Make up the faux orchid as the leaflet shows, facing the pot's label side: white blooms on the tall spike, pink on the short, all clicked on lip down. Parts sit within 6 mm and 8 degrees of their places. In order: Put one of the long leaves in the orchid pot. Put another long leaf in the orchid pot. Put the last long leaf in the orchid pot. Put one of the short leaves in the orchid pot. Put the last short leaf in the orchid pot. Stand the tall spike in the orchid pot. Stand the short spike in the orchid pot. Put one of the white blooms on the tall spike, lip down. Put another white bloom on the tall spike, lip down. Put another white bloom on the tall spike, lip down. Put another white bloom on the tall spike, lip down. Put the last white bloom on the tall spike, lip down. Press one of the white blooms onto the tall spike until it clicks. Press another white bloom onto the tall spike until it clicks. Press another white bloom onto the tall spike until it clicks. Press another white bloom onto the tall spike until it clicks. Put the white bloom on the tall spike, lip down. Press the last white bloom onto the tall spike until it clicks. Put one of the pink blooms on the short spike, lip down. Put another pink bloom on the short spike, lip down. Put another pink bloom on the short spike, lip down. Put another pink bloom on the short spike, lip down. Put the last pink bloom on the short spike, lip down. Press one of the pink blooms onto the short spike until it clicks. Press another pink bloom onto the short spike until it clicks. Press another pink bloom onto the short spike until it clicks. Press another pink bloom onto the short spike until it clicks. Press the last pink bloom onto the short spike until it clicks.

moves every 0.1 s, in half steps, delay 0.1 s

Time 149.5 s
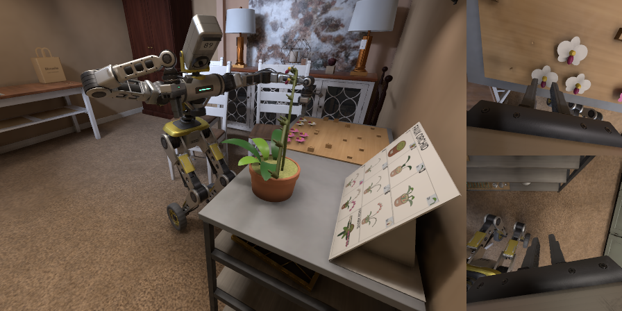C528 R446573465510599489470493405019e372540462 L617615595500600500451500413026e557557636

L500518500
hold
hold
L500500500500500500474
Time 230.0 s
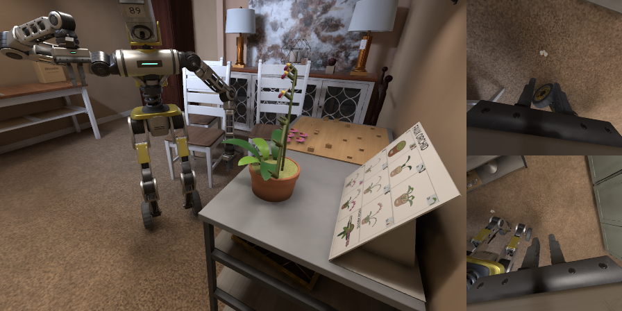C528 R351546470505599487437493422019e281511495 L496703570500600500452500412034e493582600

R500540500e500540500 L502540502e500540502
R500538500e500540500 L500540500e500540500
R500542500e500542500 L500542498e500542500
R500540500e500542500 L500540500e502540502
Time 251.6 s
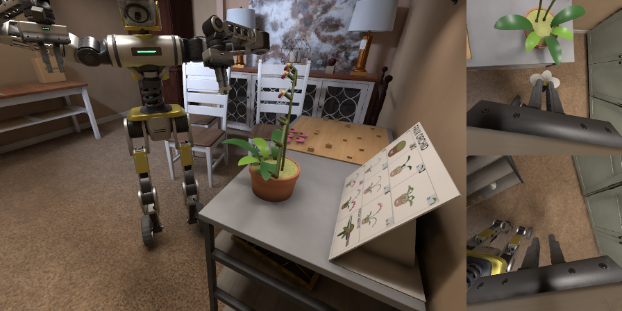C528 R365526430505599486437493423019e298493451 L496543456519591463430486430010e533506531

R502500498 B526502567
B527502570
L502500500 B526501569
B524501562
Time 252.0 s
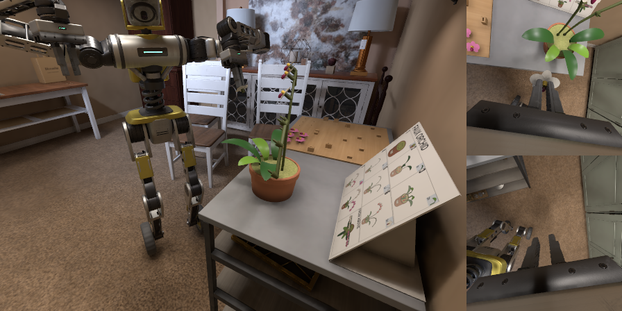C528 R394526412508599488456493411019e320492422 L515543468526591468448486416010e534506548

B520501552
B514501539
B508500523
L498498500
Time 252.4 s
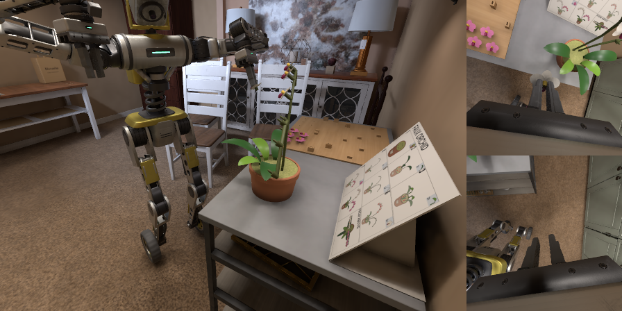C528 R410526406509599489467493406019e336492406 L524543475530591472458486410010e534506557

R496500501 L497500497
L498500498
hold
hold
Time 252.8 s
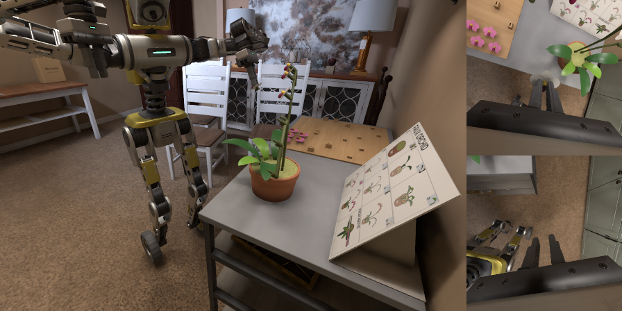C528 R410526406509599489467493406019e336493407 L524543475530591472458486410010e534506557

hold
hold
L516490504500496492500
L534480505502492484500
L557468509501490476500
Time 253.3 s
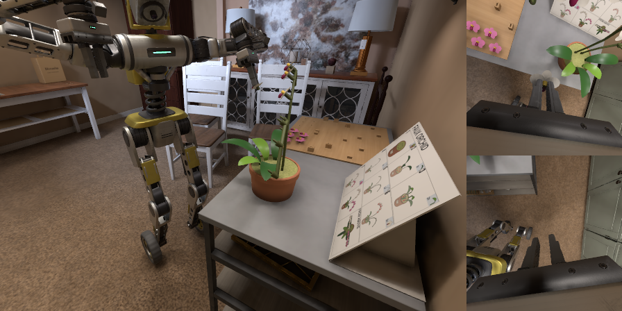C528 R410526406509599489467493406019e336493406 L526542476534590473459488409010e534505557

L574458508501488469500
L574462508501486469500
L562472506501488476500
L547486500502492482500
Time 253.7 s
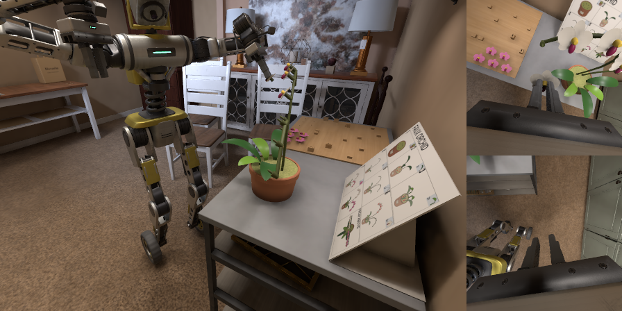C528 R410526406509599489467493406019e336493406 L541534477554581477466496406010e534505557

L533496497501494488500
L519500498500498492500
hold
L500500500500500500500
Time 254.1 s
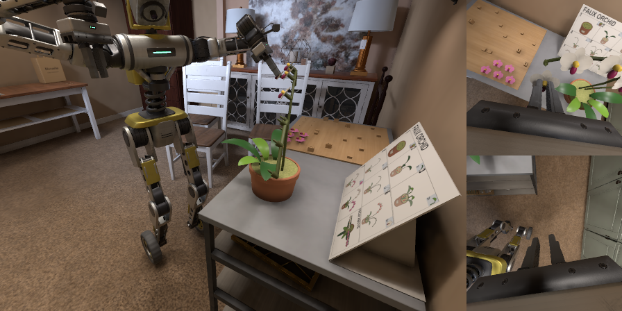C528 R410526406509599489467493406019e336493406 L547533477561577479469499405010e534505556

hold
L502502498
L515506497500498500500
L528508494
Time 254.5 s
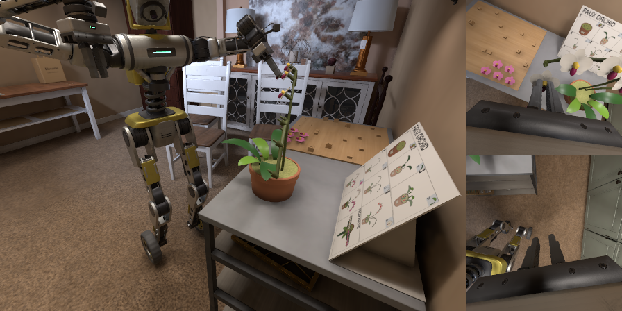C528 R410526406509599489467493406019e336493406 L548534477561577480470499405010e534505556

L532510493500498500500
L528512492
L520512494
L515508495
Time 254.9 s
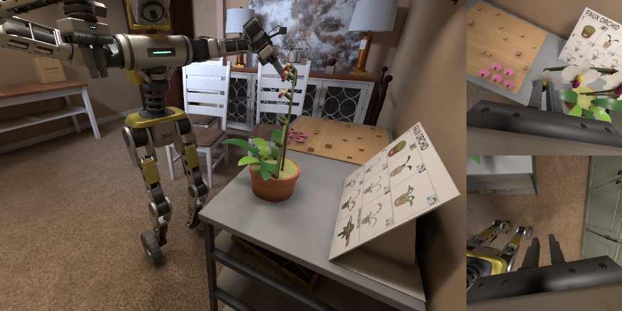C528 R410526406509599489467493406019e336493406 L554536475561577480470499405010e534506556

L513508497
L509508498
L504506499
hold
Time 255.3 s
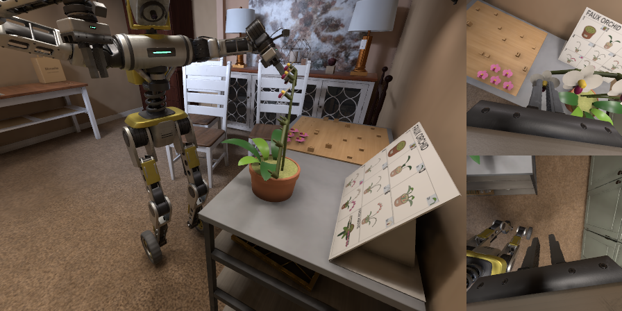C528 R410526406509599489467493406019e336493406 L556538475561577480470499405010e534507556

L502500500500498500500
hold
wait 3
L498500500
L498500502
